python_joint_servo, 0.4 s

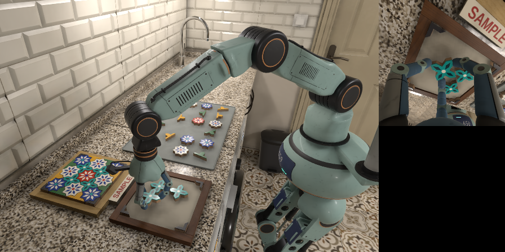R joints -25 54 61 -2 61 133, 585 275 50, -1 0 -100, -30 -96 1, 48, tips 0 -32 146, 27 16 146, -28 16 146. Torso joints 316. Base. Camera 485 795 596, -1 -86 -51, -100 0 3
arm.servo_j([-0.435, 0.942, 1.073, -0.036, 1.065, 2.323])
arm.gripper.move(0.048)
arm.move_thumb(0.000, -0.032, 0.146)
arm.move_index(0.027, 0.016, 0.146)
arm.move_middle(-0.028, 0.016, 0.146)
torso.move(0.316)
base.move(0.000, 0.000, 0.000)

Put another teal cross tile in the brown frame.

arm.servo_j([-0.434, 0.940, 1.084, -0.031, 1.049, 2.320])
arm.gripper.move(0.033)
arm.move_thumb(0.000, -0.023, 0.144)
arm.move_index(0.017, 0.009, 0.143)
arm.move_middle(-0.019, 0.010, 0.143)
